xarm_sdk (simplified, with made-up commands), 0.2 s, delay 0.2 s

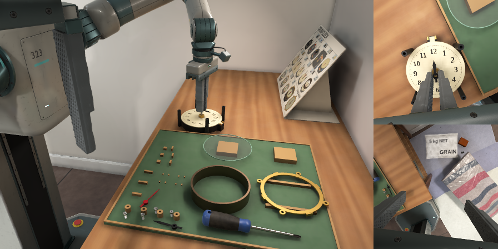R 427 -488 349, 0 0 -100, -58 -82 0, 128. L 478 256 66, -1 0 -100, -35 -94 0, 12. Base. Camera 626 -665 508, -19 86 -48, 98 21 0
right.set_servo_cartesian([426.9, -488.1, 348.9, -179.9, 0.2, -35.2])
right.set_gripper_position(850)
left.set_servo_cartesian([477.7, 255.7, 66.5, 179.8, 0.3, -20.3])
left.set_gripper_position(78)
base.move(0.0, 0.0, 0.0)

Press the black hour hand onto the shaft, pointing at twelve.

right.set_servo_cartesian([426.7, -487.9, 349.0, -180.0, 0.1, -35.2])
left.set_servo_cartesian([477.3, 255.9, 56.7, 179.8, 0.1, -20.3])
left.set_gripper_position(0)
base.move(0.0, -0.1, 0.0)
